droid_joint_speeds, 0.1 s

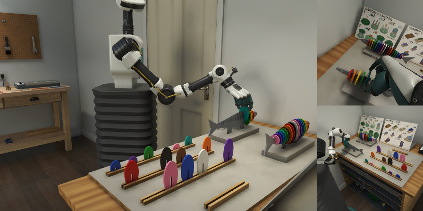R joints 37 -10 80 -25 -78 50, 637 -193 147, 23 21 -95, 71 -70 2, 29, tips 15 16 124, 15 76 125, 6 45 63, -10 43 56, -22 41 51. Torso joints 414. Base. Camera 351 -1474 439, -12 97 -22, 99 12 -1

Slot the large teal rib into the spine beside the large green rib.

[-0.01, 0.02, -0.05, 0.01, 0.06, 0.02, 0.85, 0.000, 0.000, 0.000, 0.000, 0.000, 0.000, 0.000, 0.000, 0.000, 0.000, 0.000, 0.000, 0.000, 0.000, 0.000, 0.000, 0.000, 0.000, 0.00]
